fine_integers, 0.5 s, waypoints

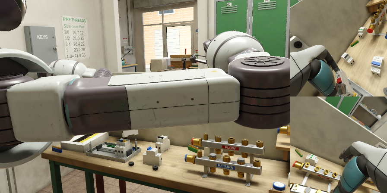R 811 -331 1183, 0 -1 -100, 100 0 0, 119, tips 21 -14 152, 30 130 154, 6 130 155. L 751 142 1058, 0 -1 -100, -93 36 -1, 23, tips 21 -27 153, 22 -86 155, 9 -55 78. Base. Camera -168 -745 1421, 75 64 -19, 64 -77 -5
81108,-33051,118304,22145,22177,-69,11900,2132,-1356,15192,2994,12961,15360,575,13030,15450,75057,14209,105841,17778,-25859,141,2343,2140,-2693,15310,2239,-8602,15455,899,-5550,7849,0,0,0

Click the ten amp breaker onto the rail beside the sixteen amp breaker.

81132,-33091,118249,22143,22174,-76,11900,2125,-1353,15192,2996,12954,15362,572,13023,15453,72238,20017,106480,22989,-21313,69,835,2338,-4929,14724,2570,-6291,14842,902,-5472,7900,-3,1,0
